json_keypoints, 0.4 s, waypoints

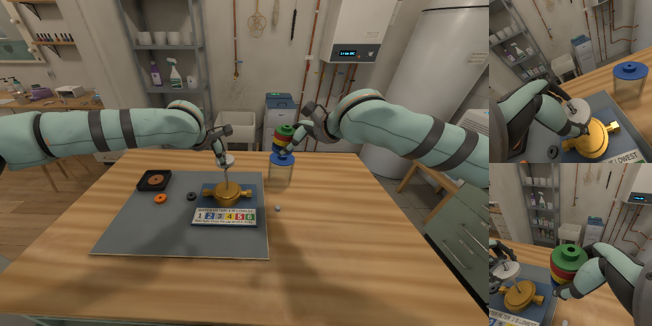R 578 -89 237, 11 63 -77, 99 -17 0, 48, tips 13 8 105, 18 69 105, 3 69 106. L 598 71 179, 7 -38 -92, -99 -16 -1, 33, tips 12 -7 105, 12 -68 105, 5 -37 53. Base. Head 1 28. Camera 157 2 487, 81 2 -59, 2 -100 0
{"right": {"points": [565.3, -165.2, 329.0, 544.8, -83.1, 237.2, 612.0, -94.9, 237.0], "thumb": [12.8, 8.1, 104.7], "index": [18.1, 68.6, 105.3], "middle": [3.3, 69.2, 105.8]}, "left": {"points": [590.0, 116.9, 289.7, 572.0, 67.1, 178.8, 624.2, 75.6, 179.2], "thumb": [12.0, -7.5, 104.6], "index": [12.3, -68.5, 105.1], "middle": [5.3, -37.5, 52.8]}, "base": [0.0, 0.0, 0.000], "head": [0.024, 0.495]}

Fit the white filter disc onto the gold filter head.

{"right": {"points": [565.0, -165.1, 329.5, 551.7, -84.4, 237.7, 604.5, -93.6, 237.6], "thumb": [14.7, 31.4, 101.4], "index": [16.6, 54.6, 103.3], "middle": [3.5, 61.1, 104.2]}, "left": {"points": [589.7, 117.5, 236.9, 578.9, 68.9, 126.1, 616.8, 75.1, 126.3], "thumb": [13.0, -27.6, 102.4], "index": [14.7, -49.0, 101.4], "middle": [5.3, -37.5, 52.7]}, "base": [0.0, -0.1, 0.000]}
